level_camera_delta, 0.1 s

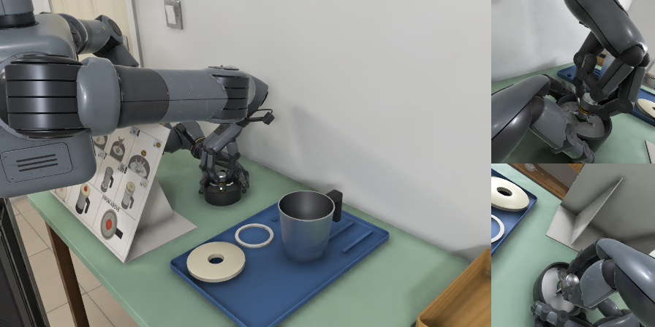R -80 551 1023, 2 100 -1, -88 1 -47, 19, tips 17 31 123, 25 66 124, 6 66 124, -13 40 60. L -82 597 1036, 2 55 -83, -100 9 4, 95, tips 16 9 123, 29 -105 124, 6 -100 126, -14 -43 56. Base. Camera 618, -2 45 89, 100 4 0

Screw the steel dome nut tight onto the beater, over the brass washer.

R499501499501556501485t501511497i499495499m500493498r500500498 L500500499500500500485t502482503i499512503m499507501r500500500 B500500500
